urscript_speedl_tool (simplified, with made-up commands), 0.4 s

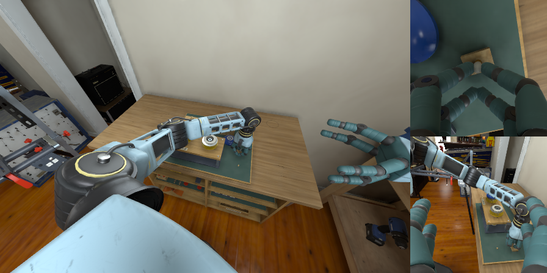R 287 240 187, -91 16 38, 38 -8 92, 112, tips 19 -66 131, 19 66 131, -19 66 131, -19 -66 131. L 178 568 428, 0 100 0, 82 0 -57, 6, tips 19 9 130, 19 -12 130, -19 -7 130, -19 4 130. Camera 610, 0 73 69, 100 0 0

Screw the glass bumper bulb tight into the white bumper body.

right: speedl(in_tool([0.000, 0.000, 0.000, 0.00, 0.00, 0.00]), a=5)
right: rq_move(0)
right: set_thumb([0.000, 0.000, 0.000])
right: set_index([0.000, 0.000, 0.000])
right: set_middle([0.000, 0.000, 0.000])
right: set_ring([0.000, 0.000, 0.000])
left: speedl(in_tool([-0.028, -0.025, -0.108, 0.00, 0.00, -0.22]), a=5)
left: rq_move(255)
left: set_thumb([0.000, 0.000, 0.000])
left: set_index([0.000, 0.000, 0.000])
left: set_middle([0.000, 0.000, 0.000])
left: set_ring([0.000, 0.000, 0.000])
